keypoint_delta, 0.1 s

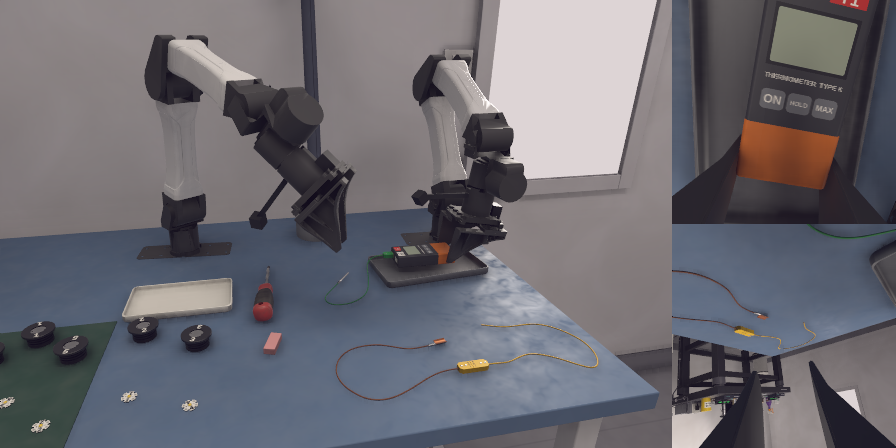R 1 297 681, 71 69 -18, 24 1 97, 36. L 224 405 871, -15 99 -4, -16 2 99, 56. Camera 1257, 0 37 93, 100 0 0

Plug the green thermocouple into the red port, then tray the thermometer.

R500500500501500504499500496 L500510502501500490498500510
